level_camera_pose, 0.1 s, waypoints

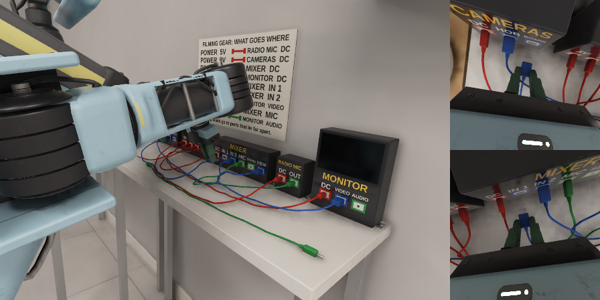R -36 261 896, 29 93 24, 65 -1 -76, 19. L -254 264 1145, 28 92 26, 67 0 -74, 19. Base. Camera 309, 1 25 97, 100 -5 0
R491565474529593524565499424019 L436566536528592526567500426019 B500500500

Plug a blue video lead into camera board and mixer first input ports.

R491565474529593524565499424000 L437566536528592526567500426000
